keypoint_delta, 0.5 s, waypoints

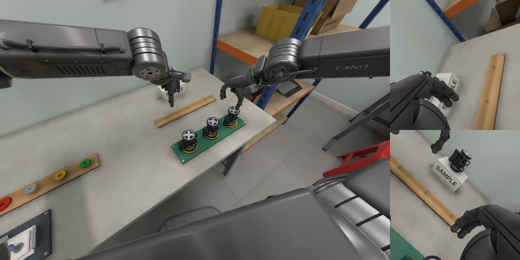R 131 318 373, -1 100 0, -59 0 80, 57, tips 13 5 105, 20 75 105, 5 75 105, -8 34 55, -18 32 50. L -73 292 370, 0 100 1, -11 1 -99, 64, tips 13 -1 105, 20 -77 106, 6 -78 106, -8 -34 55, -18 -33 50. Base. Camera 1224, 0 80 60, 100 0 0

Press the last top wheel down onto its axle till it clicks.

R514509480503500497497500504t500499500i500500500m500500500r500499500l500500499 L500500500500500495501500504t500500500i500500500m500500500r500500500l500500500 B500500500
